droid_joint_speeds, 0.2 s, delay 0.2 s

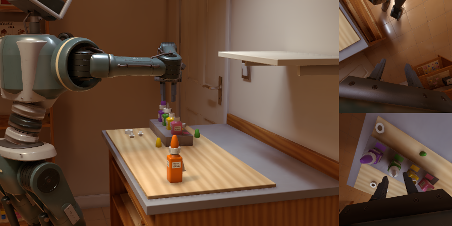R joints 86 33 -77 78 -96 99 38, 549 -185 1029, 1 0 -100, 12 -99 0, 40. L joints 78 64 -62 122 -85 107 -106, 373 272 1066, 1 0 -100, -29 96 0, 52. Torso joints 427. Base. Camera -931 -1433 1320, 75 63 -18, 64 -77 0

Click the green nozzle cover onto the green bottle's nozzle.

[-0.13, 0.19, -0.06, -0.30, -0.09, -0.17, -0.99, 0.63, -0.01, 0.02, 0.00, 0.00, 0.00, -0.01, -0.01, 0.53, 0.000, 0.000, 0.000, 0.00]
